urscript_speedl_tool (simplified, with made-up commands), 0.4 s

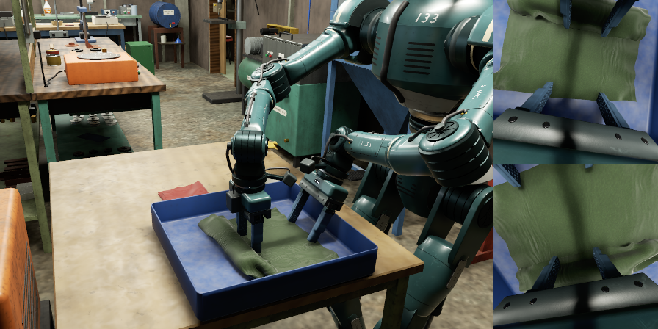R 13 498 823, 1 100 2, 40 1 -92, 63. L 134 498 879, -43 89 -17, -38 0 93, 84. Base. Camera 518, 1 37 93, 100 -2 0

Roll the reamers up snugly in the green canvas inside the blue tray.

right: speedl(in_tool([-0.013, 0.000, -0.002, 0.00, -0.03, 0.00]), a=5)
right: rq_move(108)
left: speedl(in_tool([0.000, 0.000, 0.000, 0.00, 0.00, 0.00]), a=5)
left: rq_move(61)
set_base([0.000, 0.000, 0.000])
